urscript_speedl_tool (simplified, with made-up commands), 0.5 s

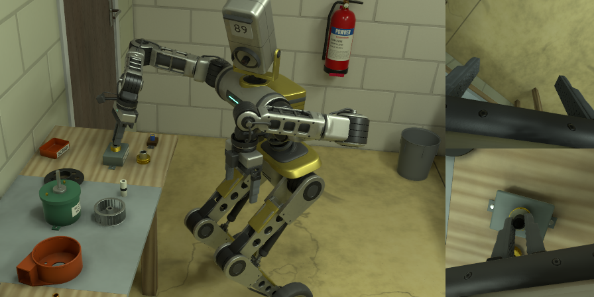R -314 954 1679, -27 96 -11, -38 0 92, 16. L 87 843 1260, 0 100 0, 50 0 -87, 110. Base. Camera 1028, 2 50 87, 100 -5 0

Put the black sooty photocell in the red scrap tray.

right: speedl(in_tool([0.023, 0.004, -0.055, 0.00, 0.00, 0.00]), a=5)
right: rq_move(255)
left: speedl(in_tool([0.000, 0.000, 0.000, 0.00, 0.00, 0.00]), a=5)
left: rq_move(0)
set_base([0.000, 0.000, 0.000])
